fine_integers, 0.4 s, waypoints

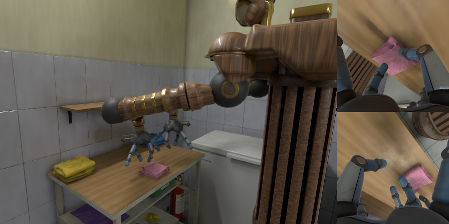R 584 -185 133, 0 0 -100, 0 100 0, 50, tips 0 -35 179, 146 0 158, 0 35 179, -146 0 157. L 648 29 85, -22 0 -98, 98 0 -22, 44, tips 0 31 179, 146 0 158, 0 -32 179, -146 0 157. Base. Camera -132 897 592, 56 -81 -17, -82 -58 3
58435,-18502,13340,43,-31407,6,5007,0,-3470,17858,14604,6,15759,21,3497,17860,-14646,34,15704,64761,2875,8525,-21002,-21030,2328,4352,0,3140,17897,14576,-7,15775,24,-3172,17862,-14617,18,15723,0,0,0

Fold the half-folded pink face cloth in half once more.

58443,-18530,13323,43,-31404,15,5054,0,-3525,17855,14567,7,15780,21,3509,17856,-14742,36,15650,65157,2169,4307,-20548,-20537,3304,4376,0,3148,17897,14596,-8,15814,24,-3185,17858,-14625,18,15714,1,-1,2
